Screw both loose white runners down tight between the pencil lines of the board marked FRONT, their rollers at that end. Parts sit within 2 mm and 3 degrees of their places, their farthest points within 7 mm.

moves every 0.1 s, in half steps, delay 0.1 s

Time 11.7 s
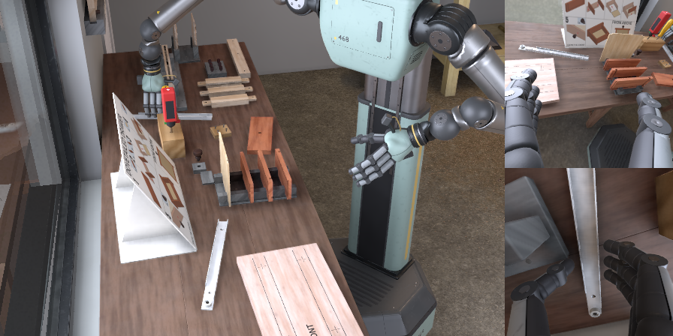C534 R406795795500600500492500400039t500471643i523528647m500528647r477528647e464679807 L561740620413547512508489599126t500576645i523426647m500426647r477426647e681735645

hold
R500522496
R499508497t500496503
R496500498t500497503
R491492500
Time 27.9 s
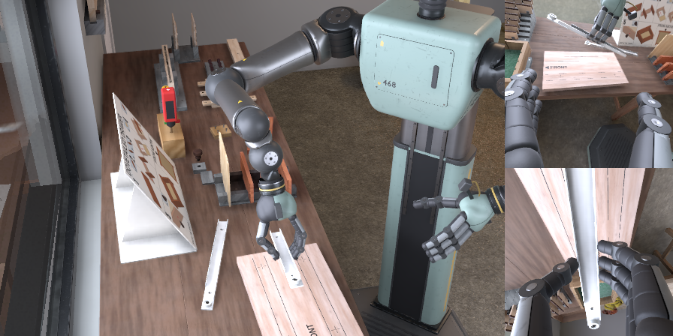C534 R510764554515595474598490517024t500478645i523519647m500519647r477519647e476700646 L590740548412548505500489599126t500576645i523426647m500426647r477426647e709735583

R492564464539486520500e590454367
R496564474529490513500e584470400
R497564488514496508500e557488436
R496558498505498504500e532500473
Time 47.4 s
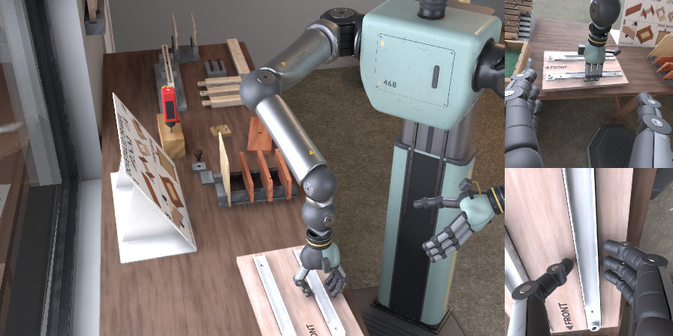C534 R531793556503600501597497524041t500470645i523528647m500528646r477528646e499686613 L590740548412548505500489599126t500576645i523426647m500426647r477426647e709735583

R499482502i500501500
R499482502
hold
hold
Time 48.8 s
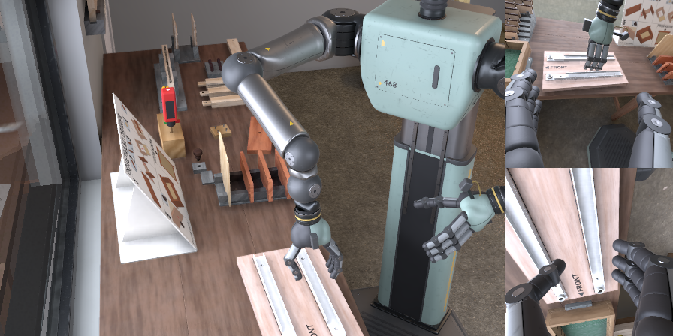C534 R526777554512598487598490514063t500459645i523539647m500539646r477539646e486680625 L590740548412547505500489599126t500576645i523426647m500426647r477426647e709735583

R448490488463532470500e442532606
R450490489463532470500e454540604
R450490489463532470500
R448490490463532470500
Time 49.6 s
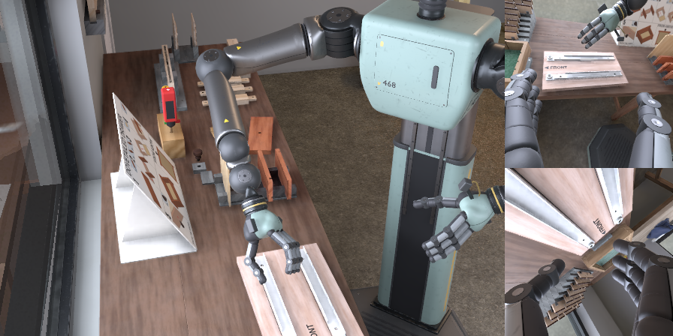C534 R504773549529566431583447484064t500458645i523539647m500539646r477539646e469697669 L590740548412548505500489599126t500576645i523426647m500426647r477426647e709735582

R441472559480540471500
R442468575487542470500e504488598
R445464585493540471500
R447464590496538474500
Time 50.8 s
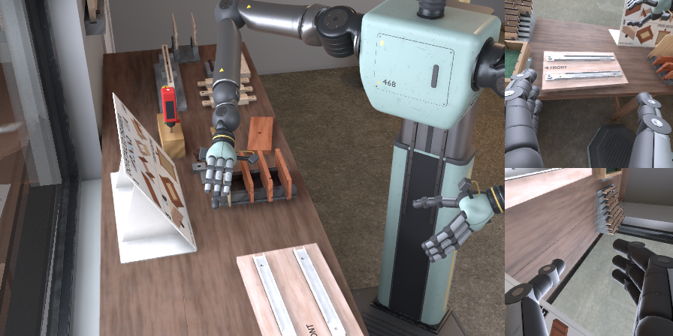C534 R468751600487546412509412453064t500458645i523539647m500539646r477539646e481680729 L590740548412548505500489599126t500576645i523426647m500426647r477426647e709735582

R457468592503534477500e557454565
R459470596505532478500e564460563
R463472597508530477500e565458555
R466474601512528477500
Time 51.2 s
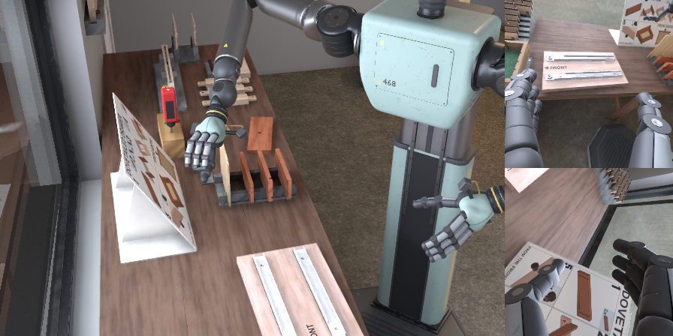C534 R458745619474551418481414453064t500458645i523539647m500539646r477539646e493669743 L590740548412548505500489599126t500576645i523426647m500426647r477426647e709735582

R470478601514526478500
R474480602516526479500
R478484604518524480500
R479486607520522480500
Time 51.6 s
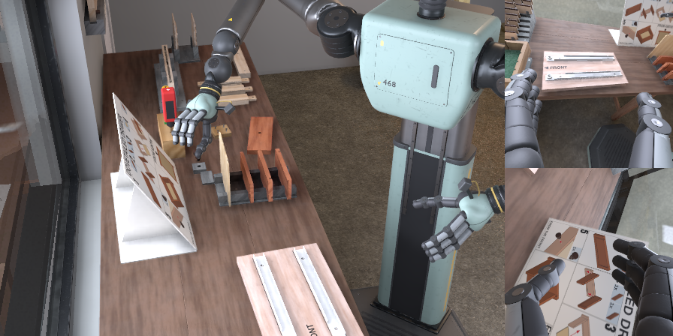C534 R451740642468563429457424451064t500458645i523539647m500539646r477539646e507659752 L590740548412548505500489599126t500576645i523426647m500426647r477426647e709735582

R481486607522522479500
R480484605522522479500
R480486605522522479500
R480488603520520480500
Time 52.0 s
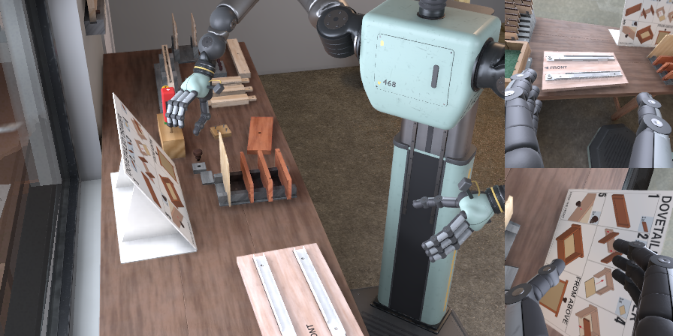C534 R447738662468576443440437450064t500458645i523539647m500539646r477539646e517649754 L590740548412548505500489599126t500576645i523426647m500426647r477426647e709735582

R480486605520522480500
R480486603520522480500
R478486604522522479500
R478488604522522479500
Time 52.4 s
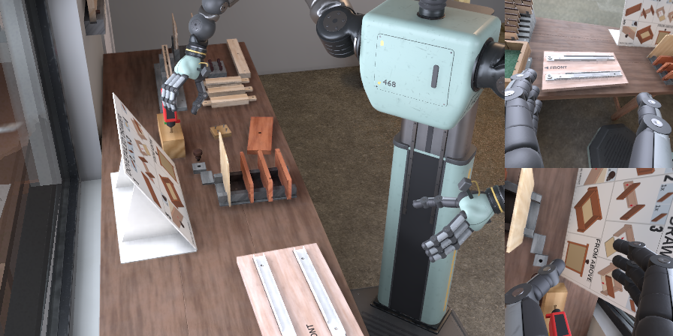C534 R442735685472587460424455453064t500458645i523539647m500539646r477539646e521642752 L590740548412548505500489599126t500576645i523426647m500426647r477426647e709735582

R478488604522522479500
R478486604520520480500
R479486602520520480500
R479488607522522479500
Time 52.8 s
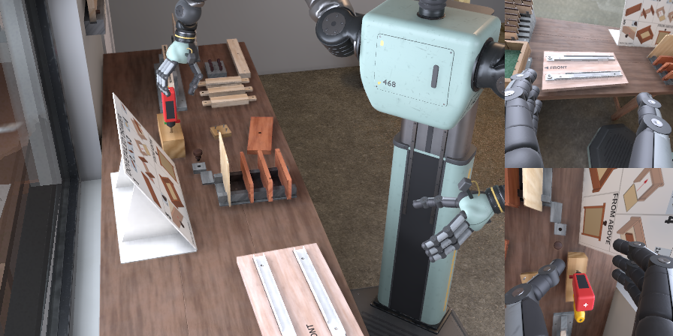C534 R437733711483597480410477462064t500458645i523539647m500539646r477539646e518635747 L590740548412548505500489599126t500576645i523426647m500426647r477426647e709735582

R479490602520522480500
R479492596519520482500
R486504575515516485500
R493522541
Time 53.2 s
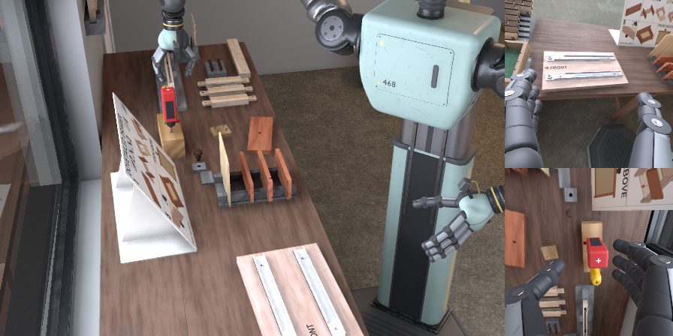C534 R433730734496600496403495475064t500458645i523539647m500539646r477539646e508632738 L590740548412548505500489599126t500576645i523426647m500426647r477426647e709735582

R500528515505502498500
hold
hold
R503496499499500502500
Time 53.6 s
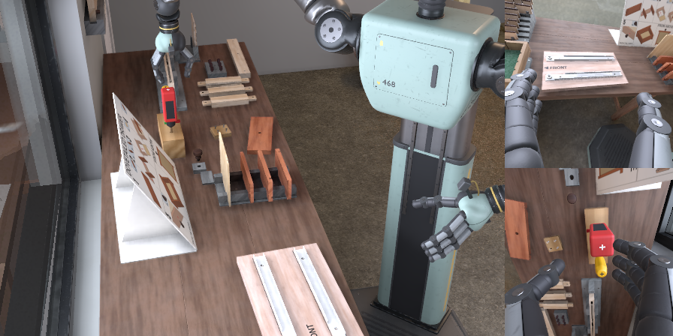C534 R432735739500600501402500479064t500458645i523539647m500539646r477539646e503634736 L589740548412548505500489599126t500576645i523426647m500426647r477426647e709735582

hold
hold
hold
R504498500
R507498499
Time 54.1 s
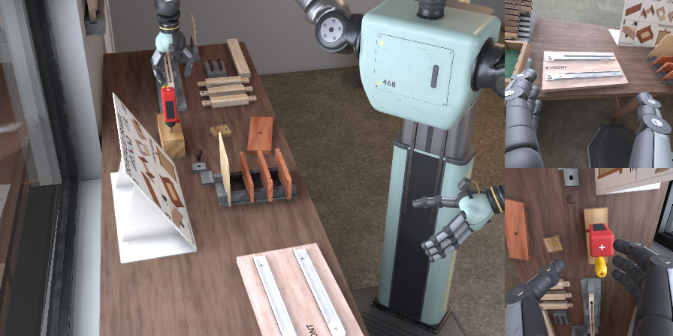C534 R432735739500600500402500479064t500458645i523539647m500539646r477539646e503634737 L590740548412548505500489599126t500576645i523426647m500426647r477426647e709735582

hold
hold
hold
R489506495
R475512491
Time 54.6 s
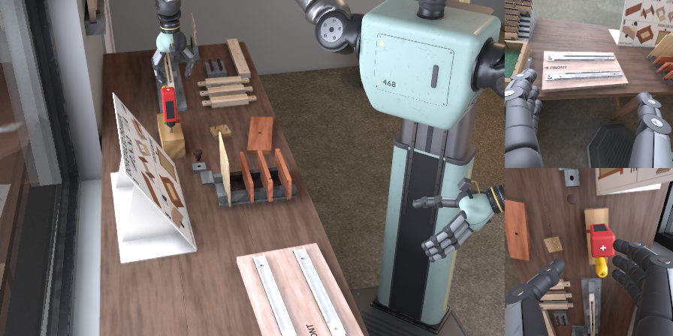C534 R432735739500600500402500479064t500458645i523539647m500539646r477539646e504634737 L590740548412548505500489599126t500576645i523426647m500426647r477426647e709735582

R469516491498502499500
R473514492
R485506495
hold
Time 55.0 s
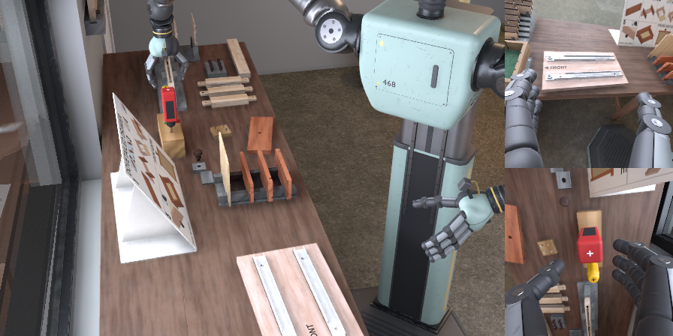C534 R426738737500600499402500480064t500458645i523539647m500539646r477539646e498638734 L590740548412548505500489599126t500576645i523426647m500426647r477426647e709735582

R504496500
hold
R504502502
R508520501
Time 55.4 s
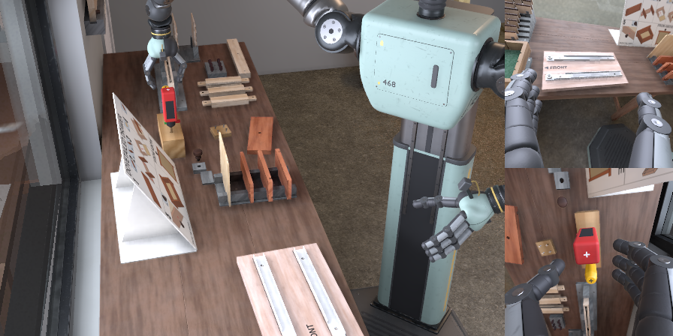C534 R425738737500600500402500480064t500458645i523539647m500539646r477539646e497639734 L590740548412548505500489599126t500576645i523426647m500426647r477426647e709735582

R513540501502498501500
R510564502
R505578502
R504586502
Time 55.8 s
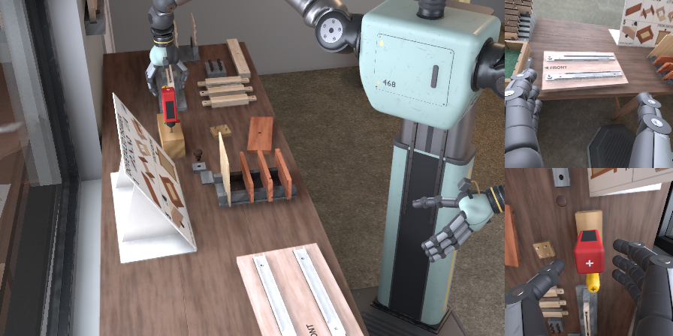C534 R427747737500600500402500479064t500458645i523539647m500539646r477539646e497643736 L590740548412548505500489599126t500576645i523426647m500426647r477426647e709735582

R502582501500500500500
R502564501
R504546502
R504530500
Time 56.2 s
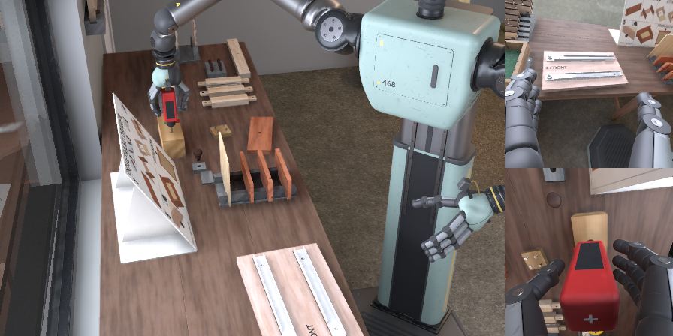C534 R427764737500600500402501479064t500458645i523539647m500539646r477539646e492652736 L589740548412548505500489599126t500576645i523426647m500426647r477426647e709735582

R504520500
R504510502
Rm500501500
hold
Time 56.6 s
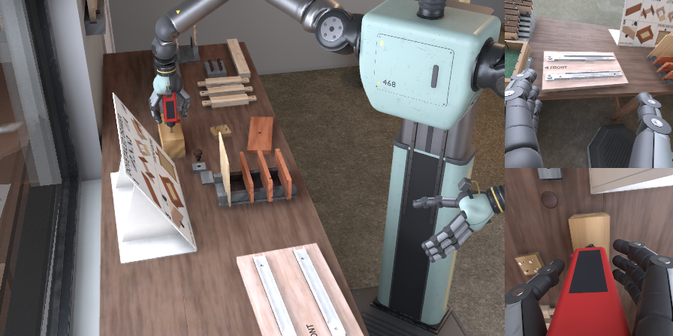C534 R427769737500600501402500479064t500458645i523539647m500539646r477539646e491655736 L590740548412548505500489599126t500576645i523426647m500426647r477426647e709735582

hold
hold
hold
Rt500501500
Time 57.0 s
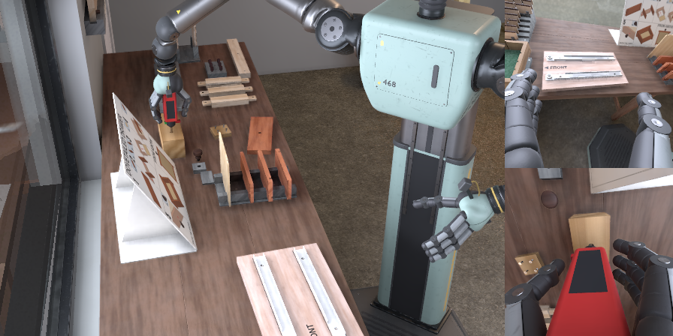C534 R427769737500600501402500479064t500458645i523539647m500540646r477539646e491655737 L590740548412548505500489599126t500576645i523426647m500426647r477426647e709735582

R502500501t500504500i500496500r500496500
R502498501t500505500i500495500r500495500
Rt500505500i500495500r500495500
Rt500505500i500495500r500495500
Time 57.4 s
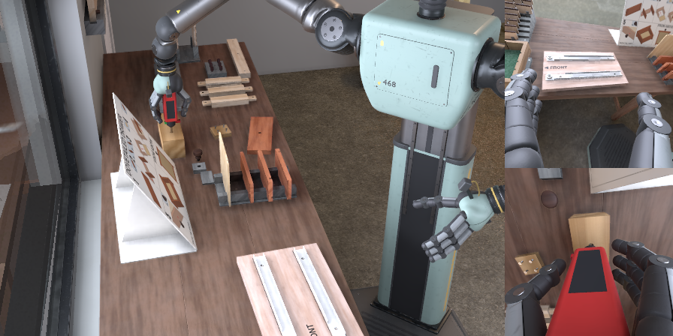C534 R427769737500600501402500479062t500461645i523537647m500540646r477537646e491655737 L590740548412548505500489599126t500576645i523426647m500426647r477426647e709735582

Rt500505500i500495500r500495500
Rt500505500i500495500r500495500
Rt500505500i500495500r500495500
Rt500505500i500495500r500495500
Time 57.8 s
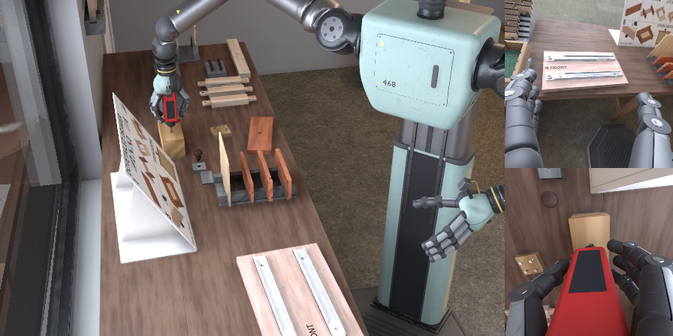C534 R427769737500600501402500479057t500466645i523531647m500540646r477531646e491655736 L590740548412548505500489599126t500576645i523426647m500426647r477426647e709735582

Rt500505500i500495500r500495500
Rt500505500i500495500r500501500
Rt500505500i500495500
Rt500505500i500499500
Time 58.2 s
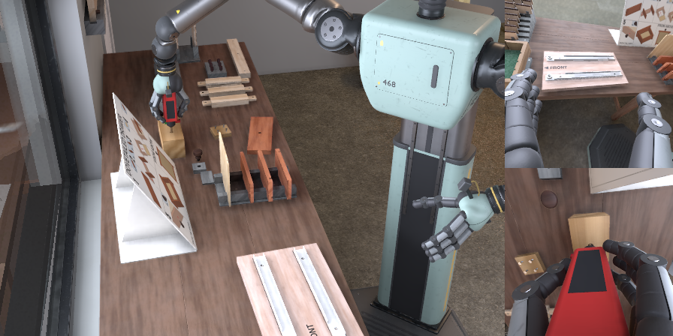C534 R427769737500600501402500478051t500471645i523526647m500540646r477529647e491655736 L590740548412548505500489599126t500576645i523426647m500426647r477426647e709735582

Rt500505499i500497499m500497500r500496499
Rt500516495i500490497m500490499r500490498
Rt500527488i500483494m500483497r500484496
Rt500530486i500481494m500485498r500482496
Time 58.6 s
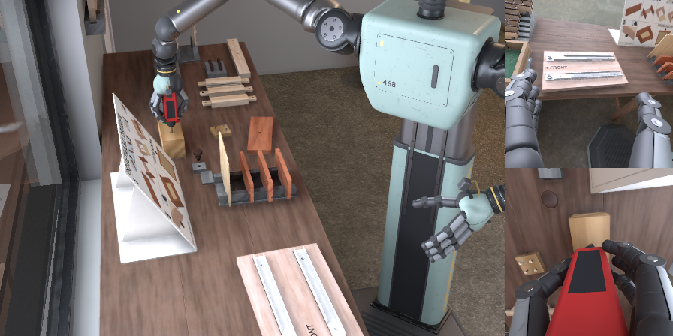C534 R427769737500600501402500479045t500474645i523526647m500537646r477529646e491655736 L590740548412548505500489599126t500576645i523426647m500426647r477426647e709735582

Rt500528487i500480494m500493499r500481495
Rt500522492i500483496m500499501r500485497
Ri500484496m500499500
hold
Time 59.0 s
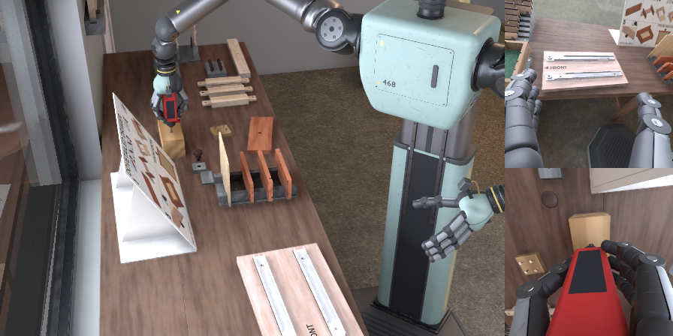C534 R427769737500600501402500479037t500475644i523524646m500530646r477528646e491655736 L590740548412548505500489599126t500576645i523426647m500426647r477426647e709735582

hold
hold
hold
hold
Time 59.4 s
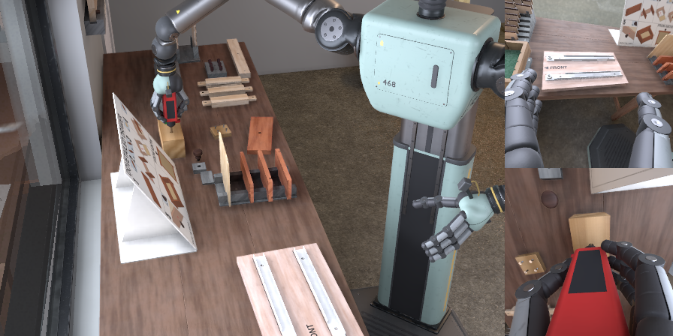C534 R427769737500600501402500479038t500475644i523524647m500530646r477528647e491655736 L590740548412548505500489599126t500576645i523426647m500426647r477426647e709735582

hold
hold
hold
hold
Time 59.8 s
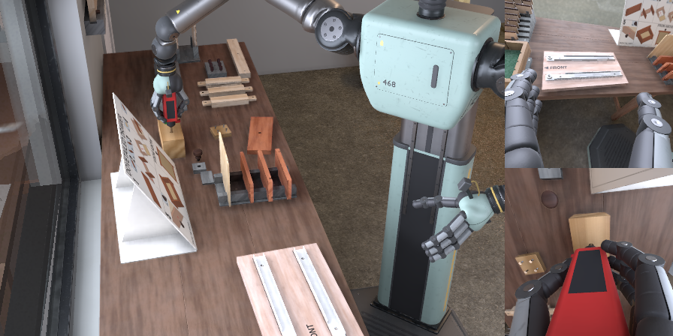C534 R427769737500600501402500479038t500475644i523524647m500530646r477528647e491655736 L590740548412548505500489599126t500576645i523426647m500426647r477426647e709735582

hold
hold
R503478499
R502458501
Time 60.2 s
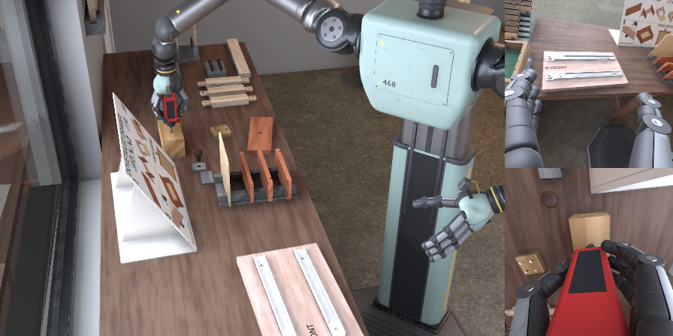C534 R427769737500600501402500479038t500475644i523524647m500530646r477528647e491655736 L590740548412548505500489599126t500576645i523426647m500426647r477426647e709735582

R502440501t500524491i500483495m500497500r500484496
R504432500t500527488i500482494m500495499r500483495
R504428502t500530486i500480493m500494499r500481494
R502430501t500531485i500479493m500493499r500480494
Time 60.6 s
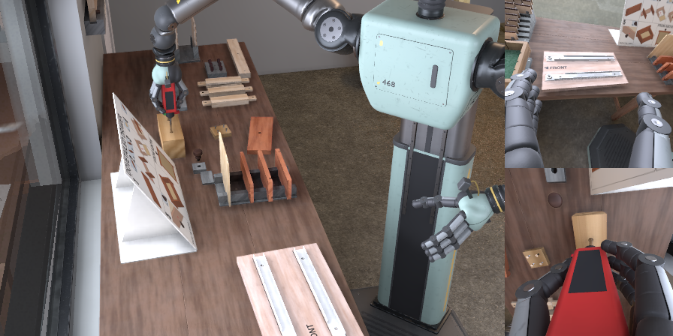C534 R427759737500600500402500479038t500475644i523524647m500530646r477528647e494649737 L590740548412548505500489599126t500576645i523426647m500426647r477426647e709735582

R501430498498500504500
R499428497498500510500
R495434498497502521500
R493448497497502531500e561470534
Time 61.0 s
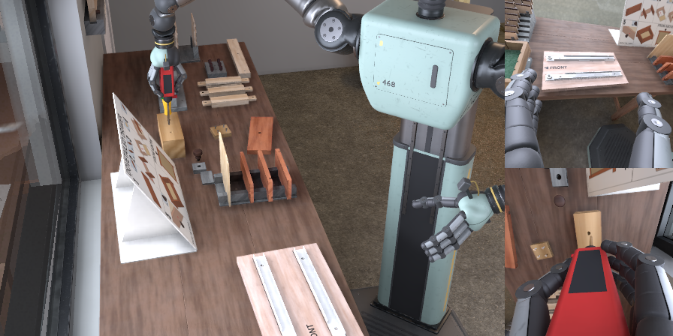C534 R426744737497600500402497479037t500475644i523524647m500530646r477527647e499641738 L589740548412548505500489599126t500576645i523426647m500426647r477426647e709735582

R491458496494502537500
R489462495494502537500
R489464495494502537500
R487462494496500538500
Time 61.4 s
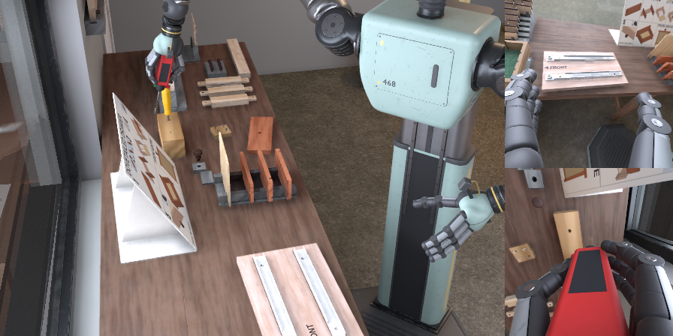C534 R423735736472596497406472481037t500475644i523524647m500530646r477527647e513637746 L590740548412548505500489599126t500576645i523426647m500426647r477426647e709735582

R490464493494500537500
R492466494494502532500
R495474498498502525500
R496480498498500519500
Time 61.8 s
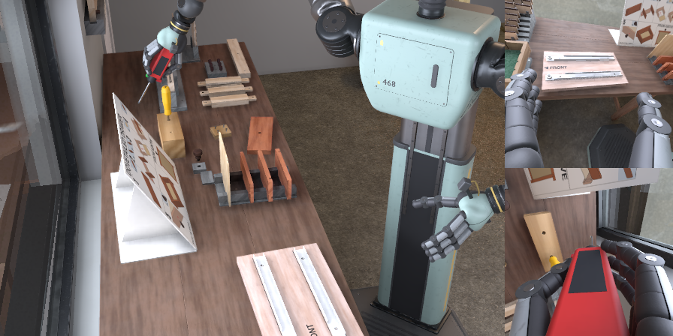C534 R420729735450587494415450483037t500475644i523524647m500530646r477527647e526639753 L590740548412548505500489599126t500576645i523426647m500426647r477426647e709735582

R499490497
hold
R502496501500500500500
hold
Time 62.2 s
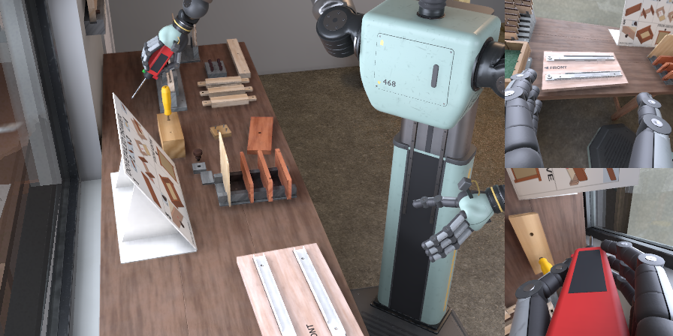C534 R418726734441581494421441484037t500475644i523524647m500530646r477527647e529640755 L590740548412548505500489599126t500576645i523426647m500426647r477426647e709735582

hold
R504496500
B502504497
B506514489
B512529479
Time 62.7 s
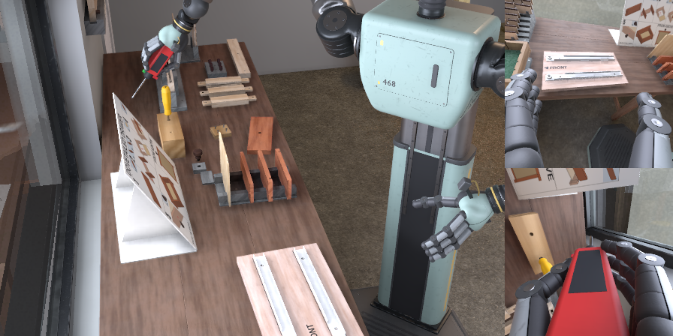C534 R418726735441580494421441484037t500475644i523524647m500530646r477527647e530640755 L589740548412548505500489599126t500576645i523426647m500426647r477426647e709735581

B517542470
B520548465
B520549464
B518544468
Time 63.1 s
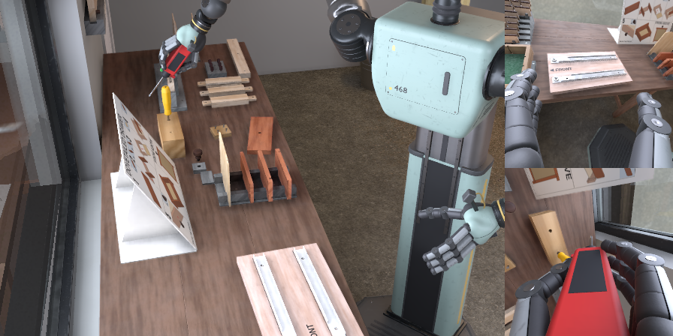C534 R435726735441580499420441490037t500475644i523524647m500530646r477527647e548639747 L590740535413548512508489599126t500576645i523426647m500426647r477426647e711735560

B513532476
B507517487
hold
hold
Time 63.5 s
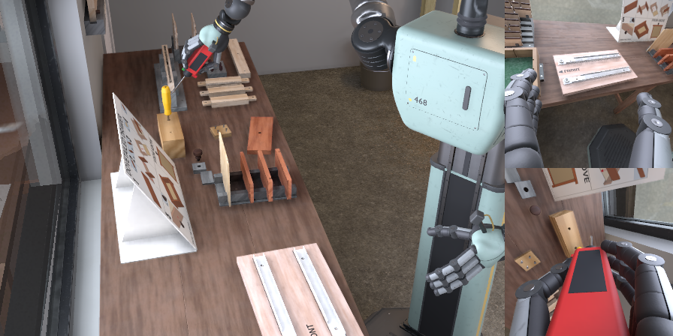C534 R449725733440580503420441496037t500475644i523524647m500530646r477527647e562640738 L589741523414547519515488598126t500576645i523426647m500426647r477426647e712735539

hold
hold
hold
hold
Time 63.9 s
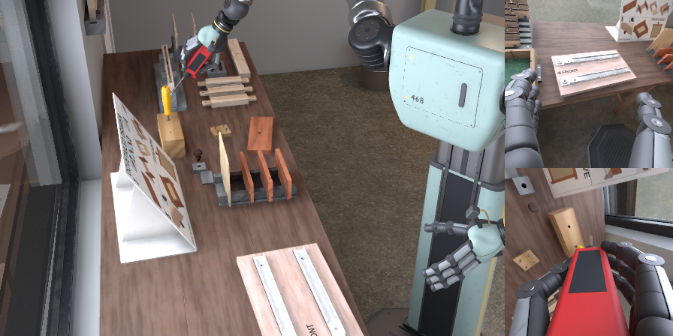C534 R448727736441581503419441497037t500475644i523524647m500530646r477527647e562640738 L588740525414548519515489598126t500576645i523426647m500426647r477426647e711735539

hold
hold
hold
hold
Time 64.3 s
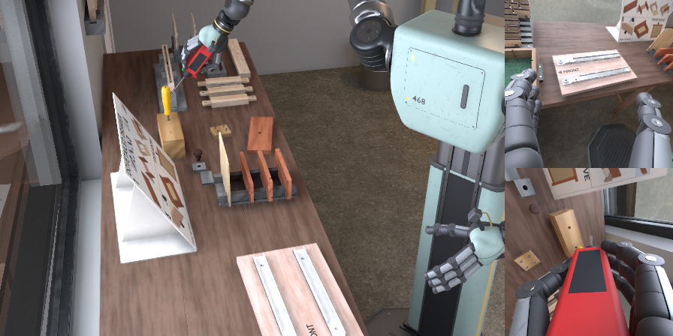C534 R449726735441580503420441496037t500475644i523524647m500530646r477527647e562640738 L589740524414548519515489598126t500576645i523426647m500426647r477426647e712735539

R509494510501502494500
R514492522499504487500
R519490535498506479500
R523490546497508472500
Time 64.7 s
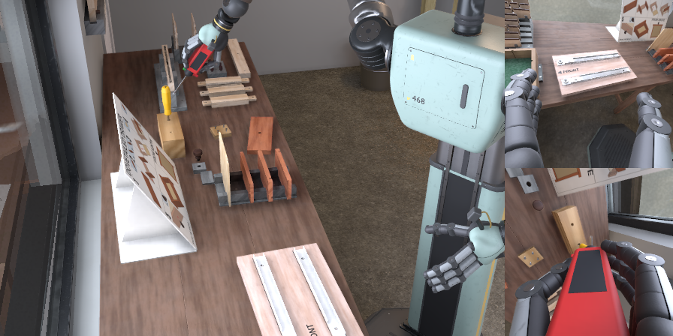C534 R450726738445583504417445498037t500475644i523524647m500530646r477527647e561639737 L589740524414548519515489598126t500576645i523426647m500426647r477426647e712735539

R527490553498508466500
R527494553498508466500
R528506554498508466500
R530522551498506466500
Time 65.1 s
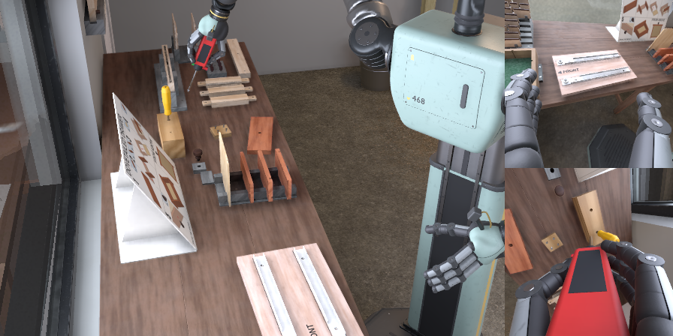C534 R455725749465594504406465504037t500475644i523524647m500530646r477527647e552634733 L589740524414548519515489598126t500576645i523426647m500426647r477426647e712735539

R533544550496506465500
R532560545495504467500
R531570538496502470500
R527570532498502475500
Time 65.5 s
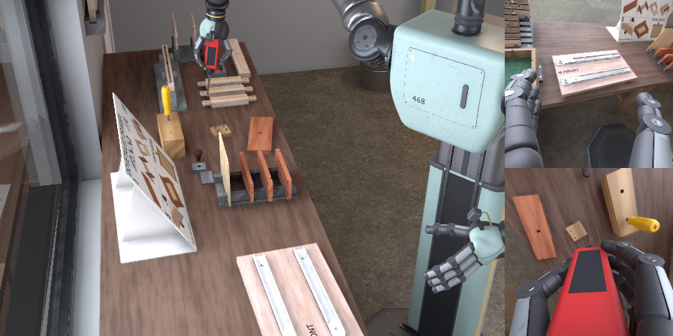C534 R462734759490599502401490508037t500475644i523524647m500530646r477527647e537638728 L589740524414548519515489598126t500576645i523426647m500426647r477426647e712735539

R517554516
R509538504500500496500
R506516501
hold
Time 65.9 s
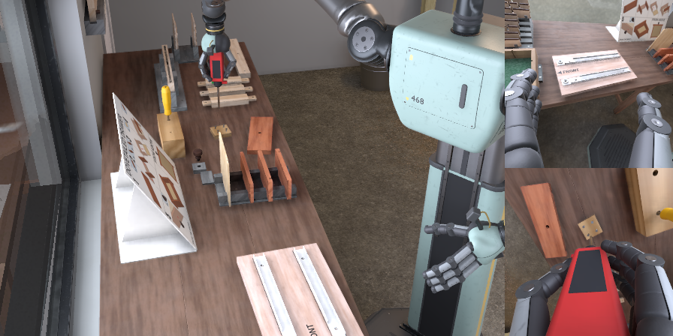C534 R466747763502600500400502509037t500475644i523524647m500530646r477527647e528646727 L588740524414548519515489598126t500576645i523426647m500426647r477426647e712735539

hold
hold
R498506490
R494518484
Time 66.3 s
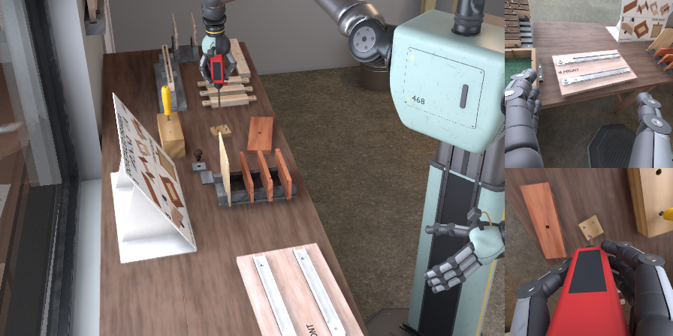C534 R466748763502600500400502509037t500475644i523524647m500530646r477527647e527646727 L588740524414548519515489598126t500576645i523426647m500426647r477426647e712735539

R493530482
R492534483
R498530490t500531486m500495500
R502522496
